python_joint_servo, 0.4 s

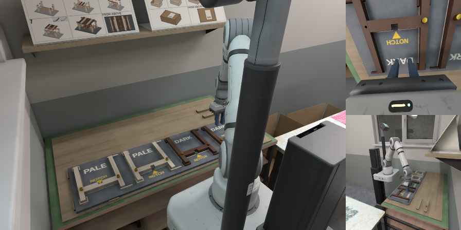R joints 35 36 109 1 36 -32, 475 -294 70, 0 1 -100, 6 100 1, 24. Torso joints 498. Base. Camera -311 446 751, 74 -43 -51, -51 -86 -1
arm.servo_j([0.619, 0.620, 1.900, 0.010, 0.625, -0.565])
arm.gripper.move(0.024)
torso.move(0.498)
base.move(0.000, 0.000, 0.000)

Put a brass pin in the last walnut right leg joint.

arm.servo_j([0.598, 0.818, 1.490, 0.009, 0.832, -0.541])
